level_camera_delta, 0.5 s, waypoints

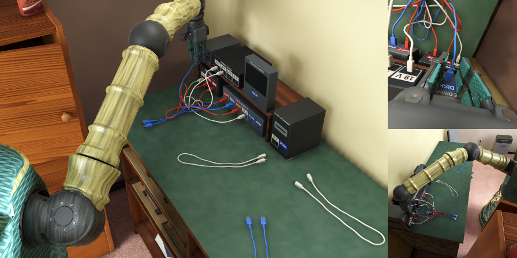R -8 878 1578, 5 100 4, -49 -1 87, 26. Base. Camera 1862, -2 62 78, 100 3 0

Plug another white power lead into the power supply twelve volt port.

R453471446500501499540 B500500500
